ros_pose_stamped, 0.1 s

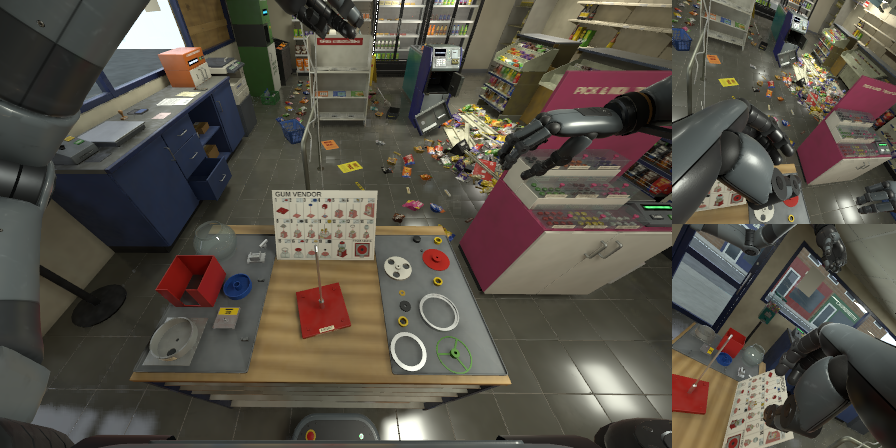R 518 -360 573, 8 40 -91, 17 90 40, 35, tips 17 21 124, 26 72 125, 6 72 124, -13 41 67. L 565 -23 785, -11 -83 -55, -98 0 20, 22, tips 17 -27 123, 25 -66 124, 6 -66 124, -13 -41 67. Base. Head 0 46. Camera 131 0 811, 70 0 -72, 0 -100 0
right_pose: {position: {x: 0.5182, y: -0.3604, z: 0.5728}, orientation: {x: 0.093, y: 0.974, z: 0.206, w: 0.022}}
right_gripper: {position: 0.0346}
right_thumb: {thumb_x: 0.0170, thumb_y: 0.0210, thumb_z: 0.1236}
right_index: {index_x: 0.0258, index_y: 0.0722, index_z: 0.1249}
right_middle: {middle_x: 0.0056, middle_y: 0.0720, middle_z: 0.1243}
right_ring: {ring_x: -0.0131, ring_y: 0.0407, ring_z: 0.0665}
left_pose: {position: {x: 0.5647, y: -0.0230, z: 0.7853}, orientation: {x: 0.654, y: -0.588, z: 0.269, w: 0.393}}
left_gripper: {position: 0.0218}
left_thumb: {thumb_x: 0.0170, thumb_y: -0.0275, thumb_z: 0.1234}
left_index: {index_x: 0.0252, index_y: -0.0656, index_z: 0.1245}
left_middle: {middle_x: 0.0056, middle_y: -0.0658, middle_z: 0.1244}
left_ring: {ring_x: -0.0131, ring_y: -0.0405, ring_z: 0.0668}
base: {forward: 0.0000, left: 0.0000, turn_left: 0.000}
head: {pan: 0.000, tilt: 0.802}

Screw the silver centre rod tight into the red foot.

right_pose: {position: {x: 0.5182, y: -0.3601, z: 0.5729}, orientation: {x: 0.093, y: 0.974, z: 0.206, w: 0.022}}
right_gripper: {position: 0.0350}
right_thumb: {thumb_x: 0.0168, thumb_y: 0.0202, thumb_z: 0.1236}
right_index: {index_x: 0.0259, index_y: 0.0722, index_z: 0.1248}
right_middle: {middle_x: 0.0056, middle_y: 0.0722, middle_z: 0.1243}
right_ring: {ring_x: -0.0133, ring_y: 0.0407, ring_z: 0.0666}
left_pose: {position: {x: 0.5514, y: -0.0317, z: 0.7765}, orientation: {x: 0.696, y: -0.556, z: 0.213, w: 0.402}}
left_gripper: {position: 0.0215}
left_thumb: {thumb_x: 0.0170, thumb_y: -0.0279, thumb_z: 0.1234}
left_index: {index_x: 0.0254, index_y: -0.0662, index_z: 0.1249}
left_middle: {middle_x: 0.0056, middle_y: -0.0659, middle_z: 0.1248}
left_ring: {ring_x: -0.0131, ring_y: -0.0405, ring_z: 0.0662}
